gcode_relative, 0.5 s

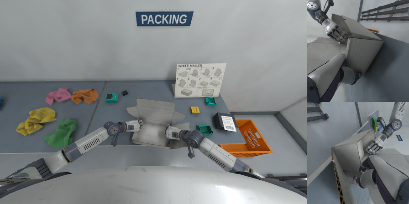R 397 -120 851, 62 -2 -79, -2 100 -4, 1, tips 14 35 124, 18 53 125, 4 51 124, -11 48 119, -27 51 110. L 450 120 834, 62 -10 -77, 17 99 1, 10, tips 16 -43 122, 21 -69 125, 4 -68 124, -12 -67 122, -27 -71 109. Base. Head 0 53. Camera 124 0 1556, 60 0 -80, 0 -100 0

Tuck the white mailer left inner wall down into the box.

T1 G91 G1 X-30.7 Y-3.6 Z8.4 A1.6 B7.7 C-7.0 S33.5
T1 M100 (thumb) 1.1 -11.2 0.2
T1 M100 (index) 2.1 16.0 1.0
T1 M100 (middle) 0.5 15.8 1.2
T1 M100 (ring) -1.0 19.6 2.7
T1 M100 (little) -0.5 19.3 -0.7
T2 G91 G1 X0.2 Y0.0 Z-0.4 A0.0 B0.0 C0.0 S0.0
T2 M100 (thumb) -0.5 2.3 2.0
T2 M100 (index) 0.4 0.3 -0.2
T2 M100 (middle) -0.2 1.4 -0.7
T2 M100 (ring) 0.0 1.7 -0.7
T2 M100 (little) 0.1 1.7 0.0
